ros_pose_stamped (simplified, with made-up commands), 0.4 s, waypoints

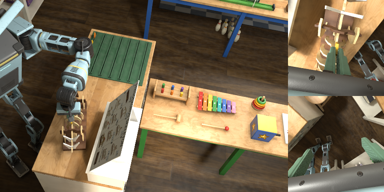R 433 -345 374, 0 0 -100, 0 -100 0, 110. L 508 133 222, 0 1 -100, -70 -71 0, 5. Base. Camera 1212 -321 1567, -31 50 -81, 77 64 9
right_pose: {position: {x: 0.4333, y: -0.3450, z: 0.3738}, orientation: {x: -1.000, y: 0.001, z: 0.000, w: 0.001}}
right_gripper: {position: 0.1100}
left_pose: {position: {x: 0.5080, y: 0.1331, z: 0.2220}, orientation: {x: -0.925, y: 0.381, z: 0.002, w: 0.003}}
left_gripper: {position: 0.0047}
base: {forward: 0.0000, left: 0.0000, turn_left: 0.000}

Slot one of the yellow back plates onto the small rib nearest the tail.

right_pose: {position: {x: 0.4335, y: -0.3449, z: 0.3736}, orientation: {x: -1.000, y: 0.000, z: 0.000, w: 0.000}}
left_pose: {position: {x: 0.5079, y: 0.1330, z: 0.2197}, orientation: {x: -0.925, y: 0.381, z: 0.002, w: 0.003}}
left_gripper: {position: 0.0217}
base: {forward: -0.0001, left: 0.0001, turn_left: 0.000}
